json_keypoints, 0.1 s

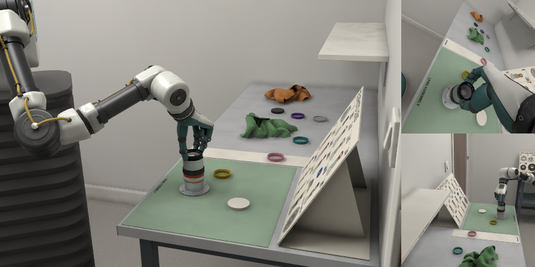R 442 -322 113, -3 1 -100, 76 65 -2, 46, tips 14 16 124, 24 76 126, 6 78 125, -10 43 56, -22 42 51. Base. Camera 159 -1483 604, 24 91 -34, 96 -27 -3
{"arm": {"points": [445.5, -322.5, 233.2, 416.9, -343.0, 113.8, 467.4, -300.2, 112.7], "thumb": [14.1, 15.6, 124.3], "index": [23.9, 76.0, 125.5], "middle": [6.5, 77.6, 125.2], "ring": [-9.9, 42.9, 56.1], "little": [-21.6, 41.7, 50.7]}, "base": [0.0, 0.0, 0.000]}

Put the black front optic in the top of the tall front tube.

{"arm": {"points": [444.7, -323.1, 232.7, 418.1, -327.0, 112.9, 468.3, -314.7, 112.5], "thumb": [15.6, 32.6, 121.4], "index": [22.8, 68.2, 124.5], "middle": [6.2, 69.3, 123.3], "ring": [-10.0, 42.8, 55.9], "little": [-21.2, 41.7, 50.7]}, "base": [0.0, -0.1, 0.000]}
